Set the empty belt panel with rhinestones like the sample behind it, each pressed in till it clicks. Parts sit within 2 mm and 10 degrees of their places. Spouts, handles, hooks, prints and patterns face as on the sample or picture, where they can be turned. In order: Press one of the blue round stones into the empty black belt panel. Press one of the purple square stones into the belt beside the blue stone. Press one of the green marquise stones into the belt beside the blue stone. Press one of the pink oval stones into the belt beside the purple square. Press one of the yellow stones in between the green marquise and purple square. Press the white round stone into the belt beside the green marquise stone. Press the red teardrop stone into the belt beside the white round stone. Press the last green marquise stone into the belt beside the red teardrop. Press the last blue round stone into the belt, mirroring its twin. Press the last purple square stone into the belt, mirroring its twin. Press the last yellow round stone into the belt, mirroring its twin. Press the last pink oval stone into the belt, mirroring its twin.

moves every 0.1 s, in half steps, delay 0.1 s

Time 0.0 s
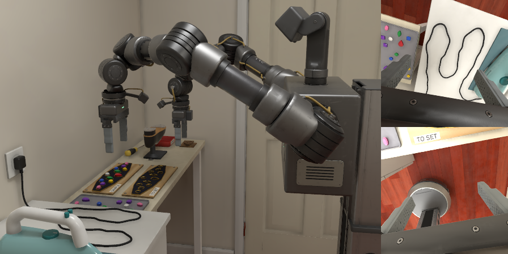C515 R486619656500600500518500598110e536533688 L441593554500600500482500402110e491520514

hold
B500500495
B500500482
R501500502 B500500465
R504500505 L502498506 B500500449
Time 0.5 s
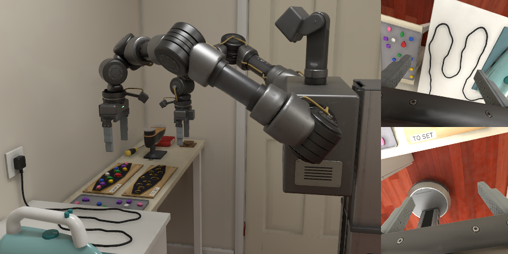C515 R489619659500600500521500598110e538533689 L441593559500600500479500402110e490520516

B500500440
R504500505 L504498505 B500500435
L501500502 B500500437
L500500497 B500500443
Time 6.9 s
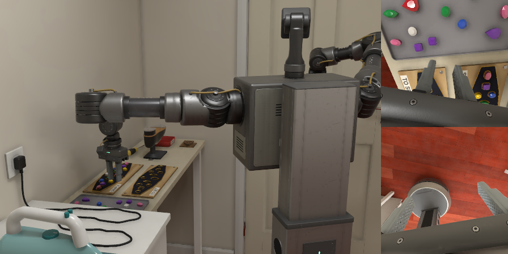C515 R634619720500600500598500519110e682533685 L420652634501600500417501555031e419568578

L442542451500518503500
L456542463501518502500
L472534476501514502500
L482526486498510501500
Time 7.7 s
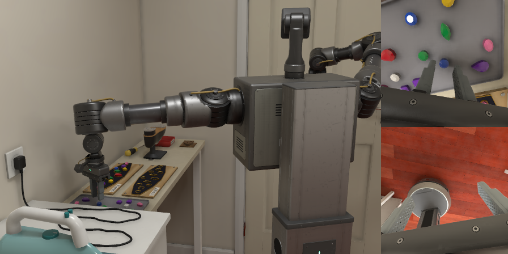C515 R634619720500600500598500519110e682533685 L407664623500600499426500568031e420575568

L501508502
L504518505
L504522505
L502522503
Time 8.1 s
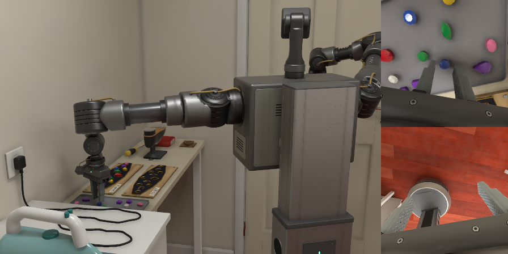C515 R634619720500600500598500519110e682533685 L408666624500600499426500568031e420574569

L501518502
L500512500
hold
hold
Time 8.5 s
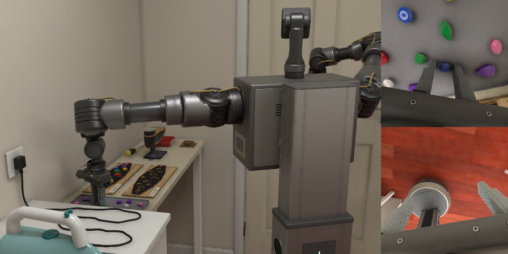C515 R634619720500600500598500519110e682533685 L408670624500600499426500568031e419574571

hold
L501500502500500500469
hold
hold
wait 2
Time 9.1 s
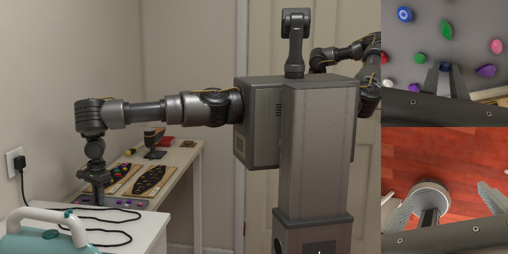C515 R634619720500600500598500519110e682533685 L408670624500600499426500568017e419574571

hold
L502492499
L502478499
L501468502500504500500
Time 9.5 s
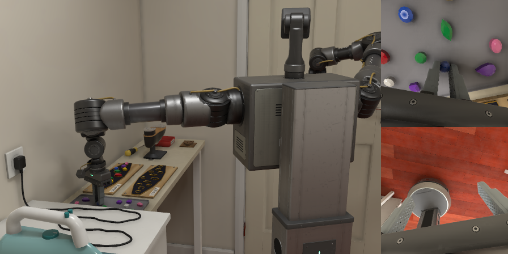C515 R634619720500600500598500519110e682533685 L408669624500600499426500568017e419574571

L505462506500510500500
L515464519500516500500
L526474533500524500500
L535486549500530500500
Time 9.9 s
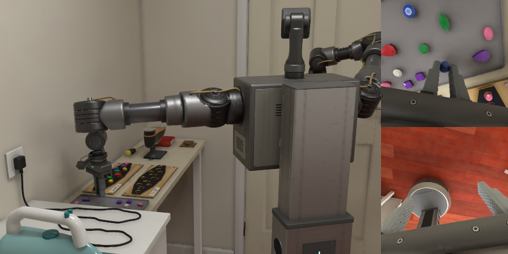C515 R634619720500600500598500519110e682533685 L410661627500600500433500574017e419574570

L546494563500530500500
Re500500500 L554498574500530500500e497484575
L558500579500530500500e500488583
L559502581500532497500e505486589
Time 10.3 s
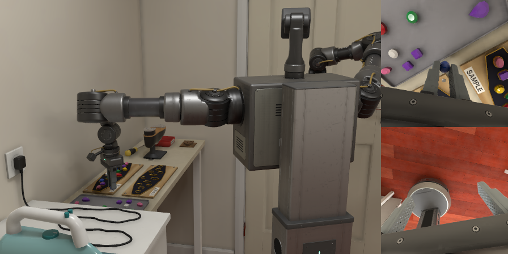C515 R634619720500600500598500519110e682533685 L422660643499600499454500589017e419569587

L559498583502532499500
L558498579500530500500
L554500574500530500500
L546500563500530500500
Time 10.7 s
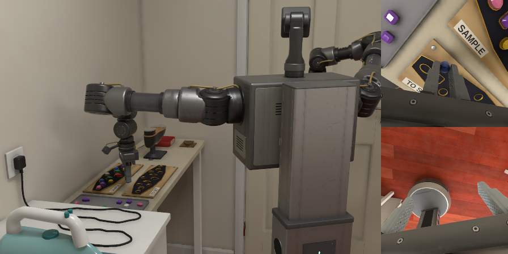C515 R634620720500600500598500519110e682533685 L433660658500600499472500596017e420567602

L536502550502530499500
L525508536502528499500
L516516521500522500500e510496530
L509516511500514500500
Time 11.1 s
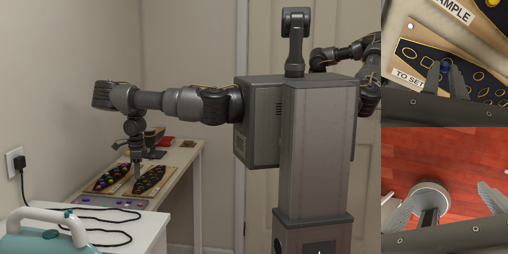C515 R634619720500600500598500519110e682533685 L440662668500600500494500600017e424566615

hold
hold
hold
hold
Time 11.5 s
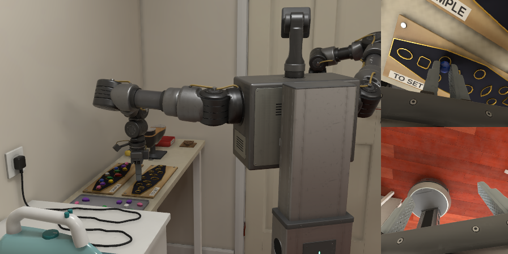C515 R634619720500600500598500519110e682533685 L441663669500600500498500600017e425566617

hold
L501508502
L501518502
L501520502
L498516501
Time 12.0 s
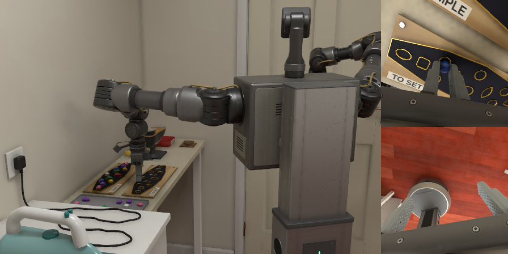C515 R634619720500600500598500519110e682533685 L441665669500600500498500600017e425567618

L500516500
L502518499
L500520500501498502500
L499528498
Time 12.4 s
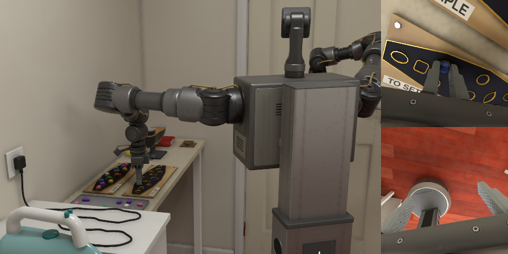C515 R635619719500600500598500519110e682533685 L441668669500600500497500600017e425568619

L499530498
L499524498
L499510498
L499498498
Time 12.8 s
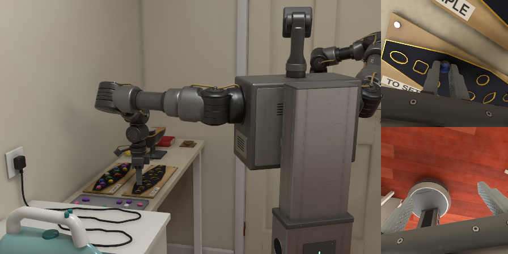C515 R635619719500600500598500519110e682533685 L441668669499600501497499600017e425569619

L499494498
hold
hold
hold
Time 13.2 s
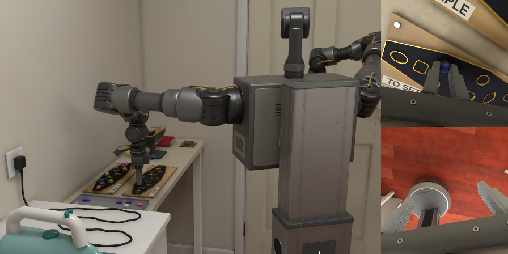C515 R634619720500600500598500519110e682533685 L441668669500600500497500600017e425569618

L500494500500500500513
hold
hold
hold
L500498500
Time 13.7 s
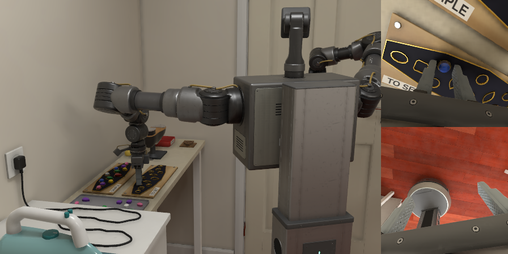C515 R634619720500600500598500519110e682533685 L441668669500600500497500600030e425568618

L500486500
L499474498
L498466491500504500500
L496466485500508500500
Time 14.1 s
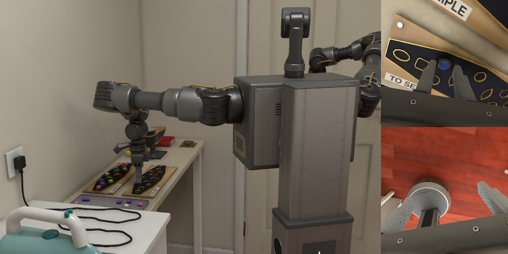C515 R634619720500600500598500519110e682533685 L440665669500600500497500600030e425567617

L490478470500510500500
L485494454499512498500
L476502433499514498500
L472502418500514500500
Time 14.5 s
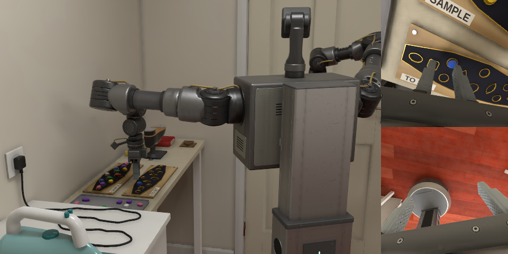C515 R635620720500600500598500519110e682533685 L439660663500600500504500600030e423565610

L471500409500514500500
L469498408500514500500
L470500412500514500500
L474502419498514501500
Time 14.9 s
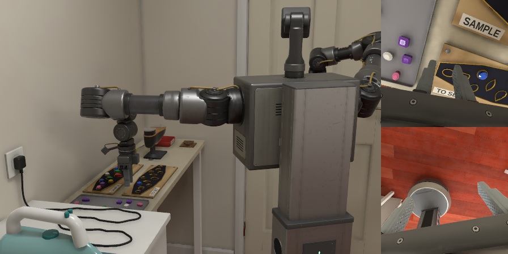C515 R634619720500600500598500519110e682533685 L431660642500600501516499599030e418569585

L479508433498514501500
L484516449500514500500
L489520466500512500500
L493522480500508500500
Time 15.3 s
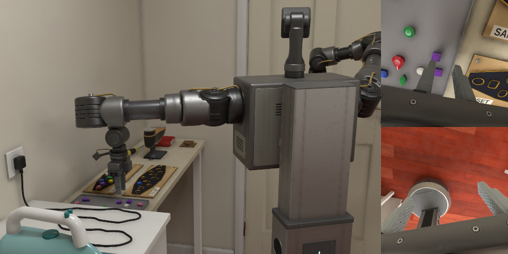C515 R634619720500600500598500519110e682533685 L427662630500600500525500597030e419572574

L496526491
L499526498
L500524500
L502520499
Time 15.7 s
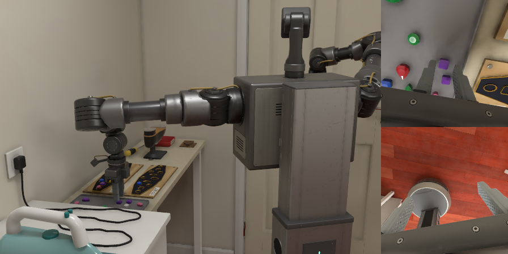C515 R634619720500600500598500519110e682533685 L426667627500600500528500596030e419573573

hold
L500502500
hold
hold
L500500500500500500470
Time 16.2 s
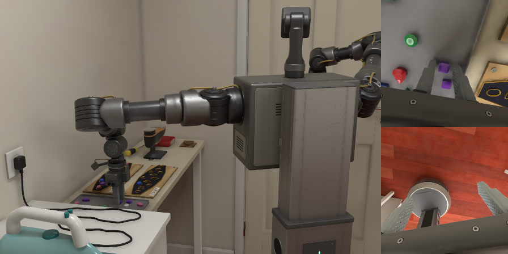C515 R634619720500600500598500519110e682533685 L426670627500600500528500596030e419573574

hold
hold
hold
L500498500
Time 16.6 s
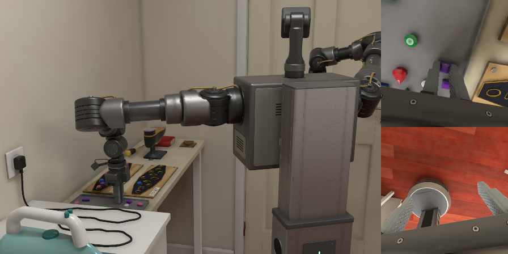C515 R634619720500600500598500519110e682533685 L426670627500600500528500596017e419573574

L500486500
L501472502
L504464505
L508462514
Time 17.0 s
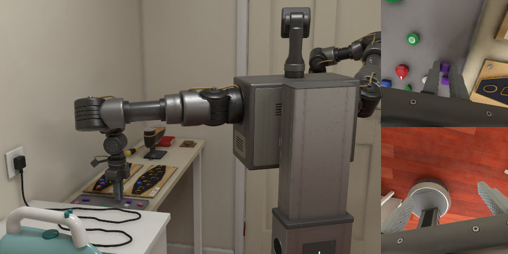C515 R634619720500600500598500519110e682533685 L426666627500600500528499596017e419573573

L516468531498498501500
L527480548
L537490568500496500500
L542498578
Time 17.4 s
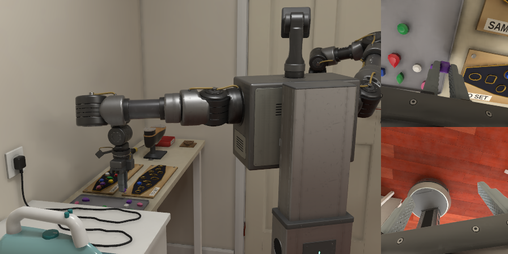C515 R634619720500600500598500519110e682533685 L431660635499600500527500596017e419571578

L545500582499498498500e508482600
L544500580500498500500e511480597
L535500569500496500500
L530504552
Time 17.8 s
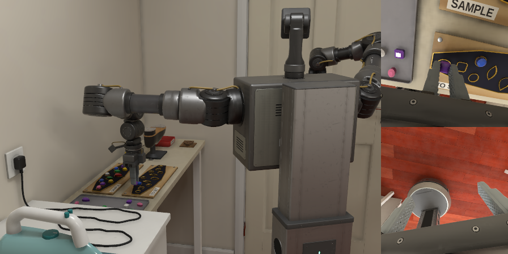C515 R634619720500600500598500519110e682533685 L440660652500600500525501597017e420567599

L518512534502498499500
L510516520
L503512508
L501504502
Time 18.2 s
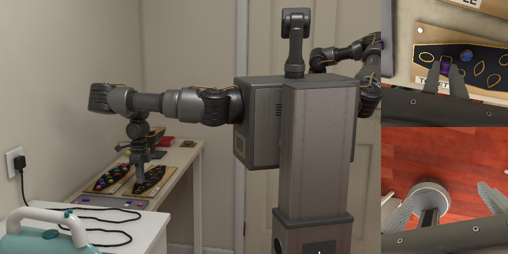C515 R634619720500600500598500519110e682533685 L443663659500600500524500597017e422567609

hold
hold
hold
L498510501500498500500
L500518503
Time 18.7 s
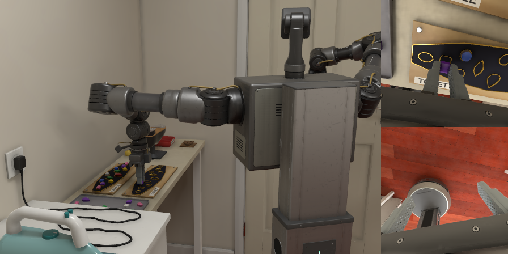C515 R634619720500600500598500519110e682533685 L443663659500600500524500597017e422568609

L500520503
L501516502
L500516500
L500518500
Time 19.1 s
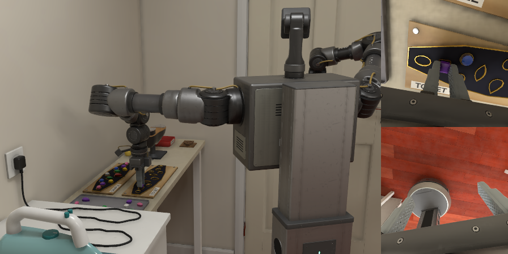C515 R634619720500600500598500519110e682533685 L443668660500600500523500597017e422570610

L500520500
L498526501
hold
L498524501
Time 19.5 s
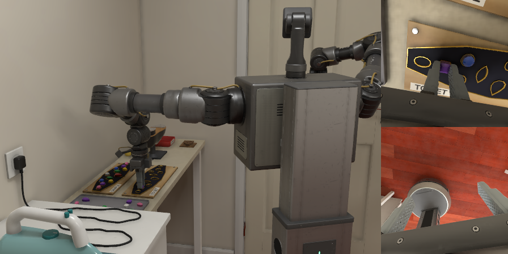C515 R635619719500600500598500519110e682533685 L444668659500600500523500597017e423570611

L498510501
L498498501
L498494501
hold
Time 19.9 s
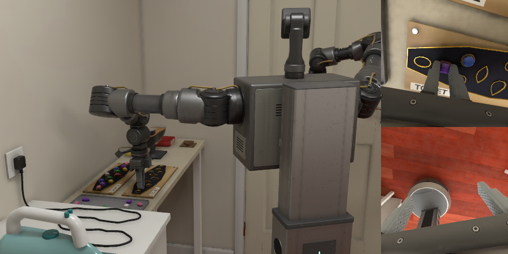C515 R634620720500600500598500519110e682533685 L444668659501600500523500597017e422570610

hold
hold
L500494503500500500510
hold
hold
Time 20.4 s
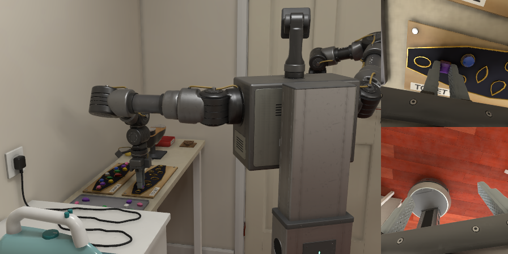C515 R634619720500600500598500519110e682533685 L444668659500600500523500597017e422570610

hold
L500498497
L499486498
L499474498
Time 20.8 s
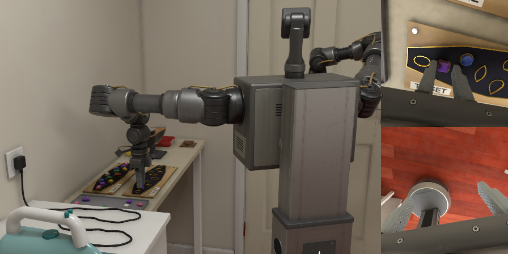C515 R634619720500600500598500519110e682533685 L443667660500600500523500597027e422570610

L501466494
L502468486
L500480470500502500500
L496494452e492498456
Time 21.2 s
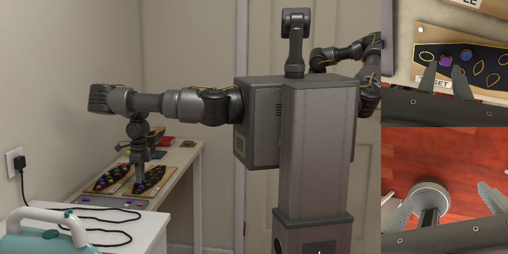C515 R634619720500600500598500519110e682533685 L444661658500600500523500597027e422568607

L496500432500502500500e487502437
L496500420500502500500e488508421
L496500410500504500500e490510412
L495500405
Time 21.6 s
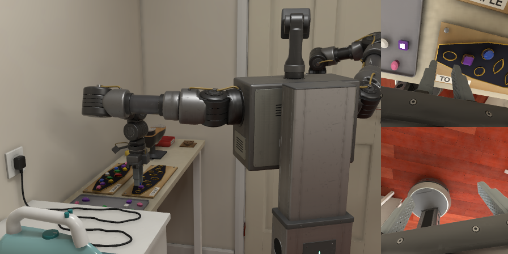C515 R634619720500600500598500519110e682533685 L443660645500600500524500597027e419568594

L495498405500502500500
L495500405498502501500
L496502412498502501500
L497504417499504498500
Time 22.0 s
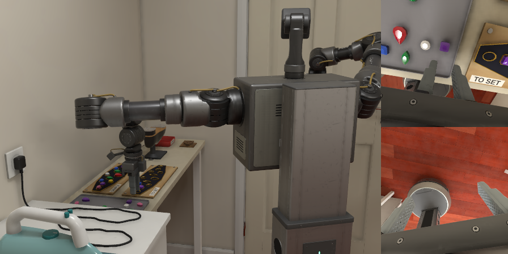C515 R634619720500600500598500519110e682533685 L442660625500600500526500596027e419573573

L496508432e516506425
L497516447500502500500e514494449
L499520466e508490471
L498522481
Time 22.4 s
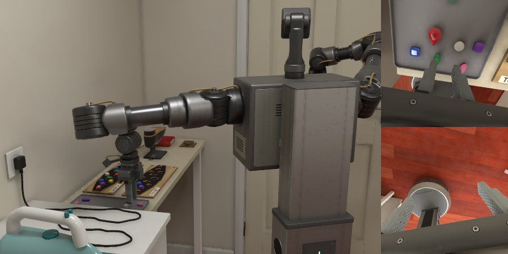C515 R634619719500600500598500519110e682533685 L441663609500600500529500596027e423574555

L500524493500502500500
L500526497
L500524500
L500520500
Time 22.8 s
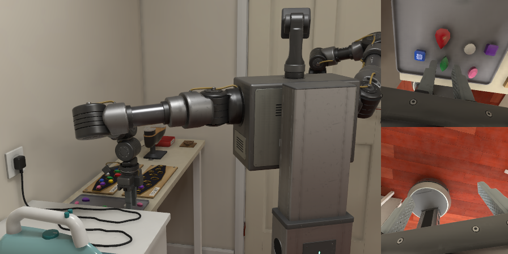C515 R634619720500600500598500519110e682533685 L441667607500600500530500596027e423574555

L500510500
hold
L500500500
hold
L500500500500500500473
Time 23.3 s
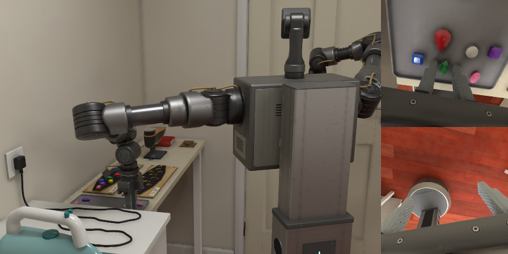C515 R634619720500600500598500519110e682533685 L441670607500600500529500596027e423574556

hold
hold
hold
L502498499
